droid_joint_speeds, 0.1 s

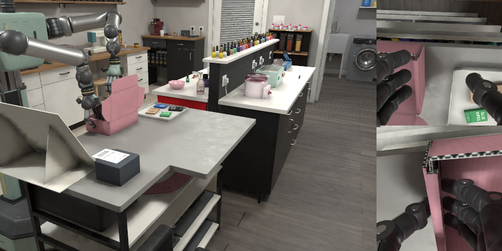R joints 90 9 -109 86 -69 -8 78, 558 -10 45, 17 0 -99, 4 100 0, 4, tips 0 -12 144, 23 9 146, 0 9 147, -23 10 146. L joints 106 51 -112 115 -73 2 59, 495 253 142, 8 -4 -100, 6 100 -4, 61, tips 0 40 145, 23 -39 146, 0 -39 146, -23 -39 147. Torso joints 740. Base. Camera 1583 -1079 588, -41 84 -36, 90 44 1

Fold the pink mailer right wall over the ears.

[0.04, 0.14, -0.07, 0.05, 0.09, 0.04, -0.17, 1.00, 0.000, 0.000, 0.000, 0.000, 0.000, 0.000, 0.000, 0.000, 0.000, 0.000, 0.000, 0.000, 0.18, 0.11, -0.31, 0.09, 0.06, -0.08, 0.11, 0.34, 0.000, 0.036, 0.001, 0.000, -0.035, 0.001, 0.000, -0.035, 0.000, 0.000, -0.034, 0.001, 0.011, 0.000, 0.000, 0.00]
